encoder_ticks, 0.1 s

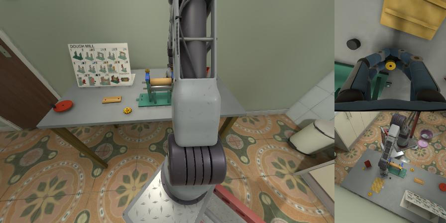R joints 49 35 101 0 43 70, 683 -427 15, 0 0 -100, -48 -87 0, 0, tips 18 -6 146, 18 7 146, -18 19 146, -18 -19 146. Torso joints 308. Base. Head -51 47. Camera 291 128 480, 43 -53 -73, -78 -62 0
2605,2449,3201,2045,2541,2847,0,18,-6,146,18,7,146,-18,19,146,-18,-19,146,308,0,0,2048,1463,2581

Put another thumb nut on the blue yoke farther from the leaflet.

2605,2444,3199,2045,2547,2847,0,18,-4,145,18,5,145,-18,15,145,-18,-14,145,308,0,0,2048,1465,2581
